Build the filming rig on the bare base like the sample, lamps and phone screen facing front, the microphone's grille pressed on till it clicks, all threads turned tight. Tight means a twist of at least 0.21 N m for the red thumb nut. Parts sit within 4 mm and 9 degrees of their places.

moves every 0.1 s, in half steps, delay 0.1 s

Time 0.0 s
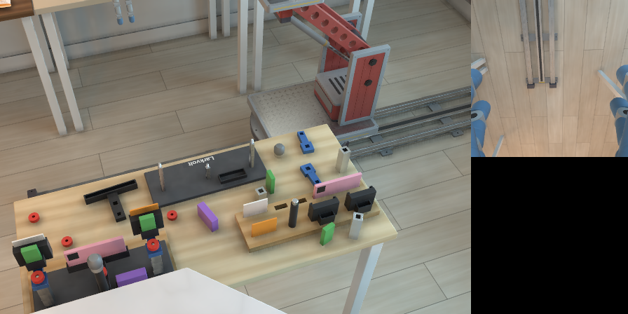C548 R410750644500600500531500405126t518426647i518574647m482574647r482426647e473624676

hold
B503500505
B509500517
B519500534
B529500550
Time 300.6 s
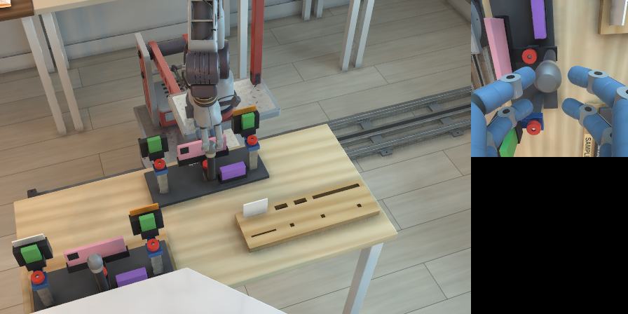C548 R482770513502600504529503404032t519479646i518527647m482521646r482472646e481669598

hold
hold
hold
R510486490t499502500i500497500m500497500r500503500
R526474477497498500500t499504500i500493500m500496500r500506500
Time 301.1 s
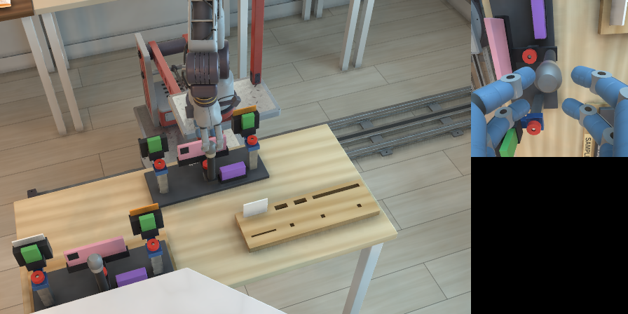C548 R482770513502600504529503404034t519479646i518529647m482521646r482470646e481669598

R554472451i500490500m500496500r500509500
R577480429t500504500i500489500m500496500r500511500
R584496421500498500500t500501500i500498499m500497499r500502499
R575508432497498500500t500505499i500494498m500491498r500506498
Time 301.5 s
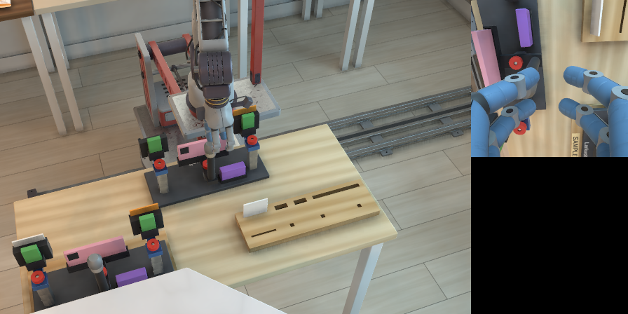C548 R494765502502600503529502404019t518484646i518519647m482516646r482480646e484671588

R562526445497498500500t500501500i500497500m500499500r500502500
R552544454t500500501
R541568461497498500500r500502501
R532584469t500501500i500498500m500498500r500502500
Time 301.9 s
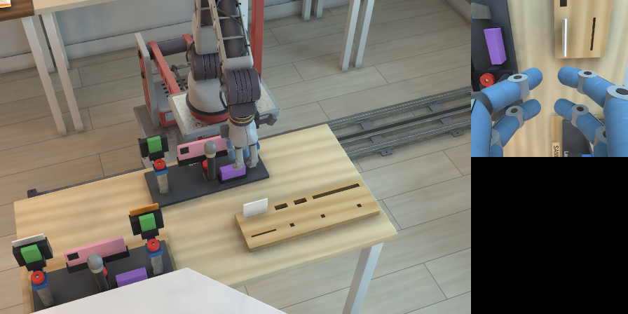C548 R506771491501600502531501405015t518485646i518516646m482513646r482483646e489674575

R523596477497498500500t501500500i500499500m500501500r500502500
R514596486
R507576495t500499500
R503550500
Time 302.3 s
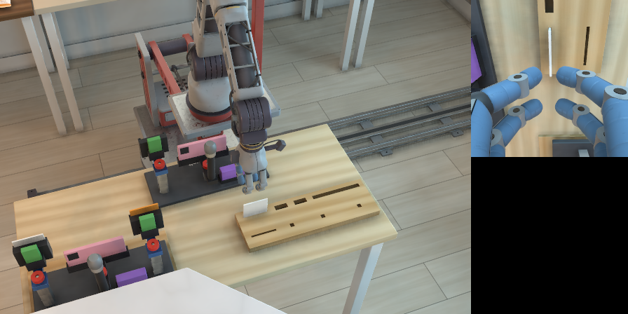C548 R510790487500600501532500405013t519485647i518515646m482514646r482485646e492678565

R500522500
R500508500
hold
hold
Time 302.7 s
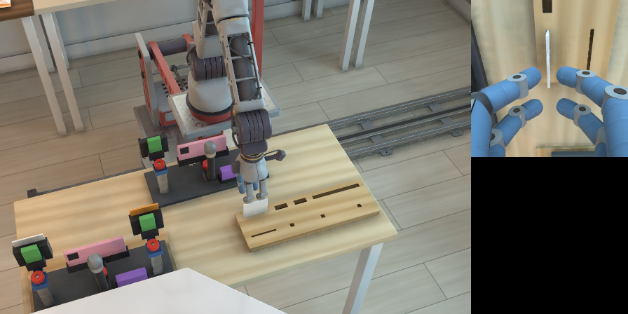C548 R510795487501600500532500405014t518485646i518515646m482515646r482485646e492679564

R512514504
R522530507
R522546507499500502500
R512550504
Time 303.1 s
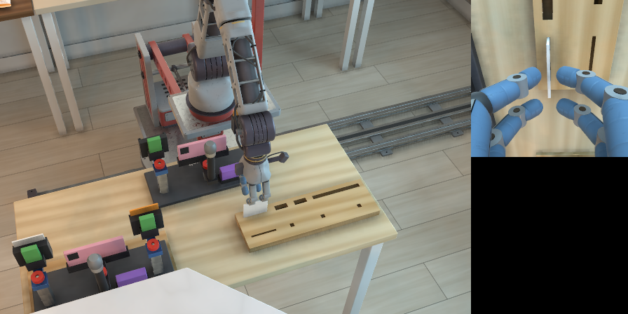C548 R513800488500600500532500405014t518485646i518515646m482515646r482485646e494680562

R506546502
R502530501
R500514500
hold
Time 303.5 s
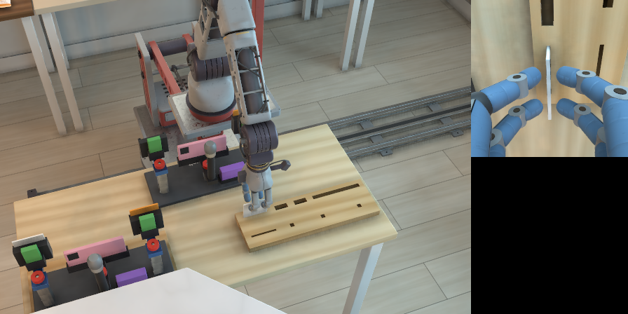C548 R514806489500600500531500405014t518485646i518515646m482515646r482485646e495682559

hold
R500500500
hold
Rt500503500i500497500m500498500r500502500
Rt500505500i500496500m500496500r500504500
Ri500495500
Rt500505500i500495500m500496500r500504500
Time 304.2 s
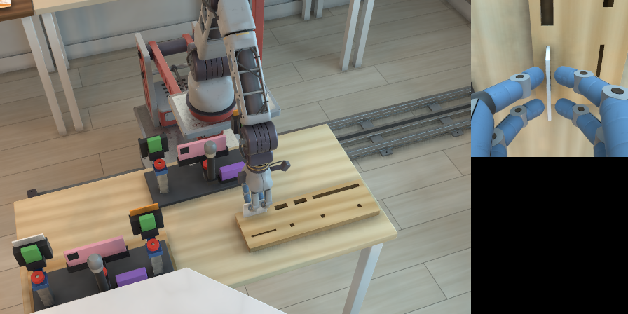C548 R514806489500600500531500405008t518488646i518512646m482512646r482487646e495682559

Rt500505500i500495500m500496500r500504500
Rt500505500i500495500m500496500r500504500
Rt500499500i500500499m500496501r500504501
Ri500500499m500501500r500502500
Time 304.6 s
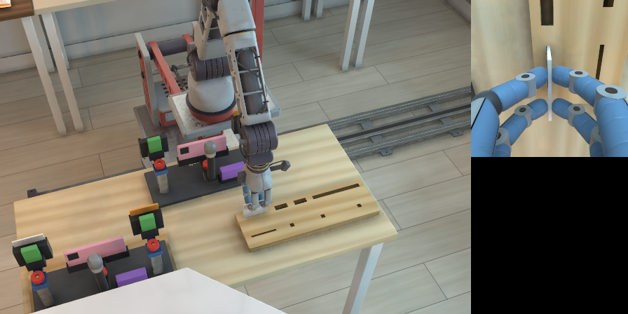C548 R514806489500600499532500405001t518492647i518509647m482509647r482491647e495682559

Rt500506498i500493497m500495498r500505498
Rt500510496i500487495m500489494r500510494
Rt500512495i500483493m500485493r500514493
hold
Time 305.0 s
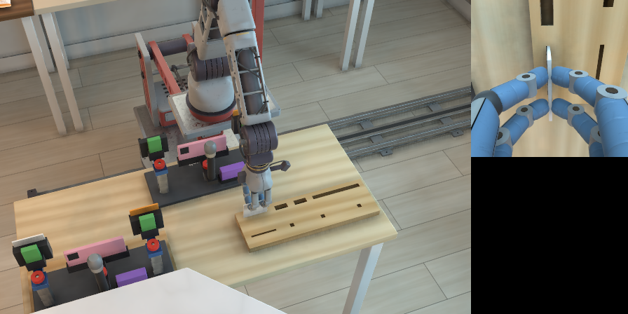C548 R514806489500600500531500405000t518493647i518508646m482508646r482492646e495682559

hold
hold
R500480500
R500456500
R500420500
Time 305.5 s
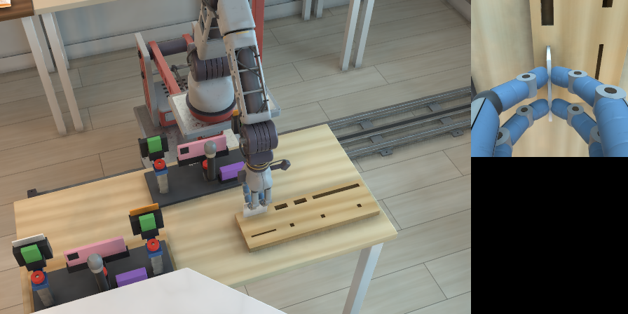C548 R514802489500600499532499405000t518493647i518508646m482508646r482493646e495681561

R500396500
R499378502
R496378502
R491384505
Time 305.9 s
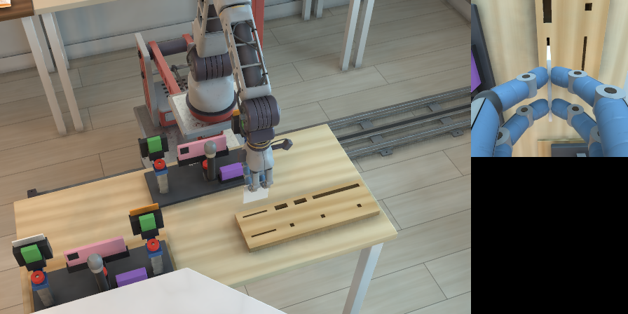C548 R514780489500600499532499405000t518493647i518508646m482508646r482493646e492676572

R483394509
R472404516
R461412520
R450424527500500500500
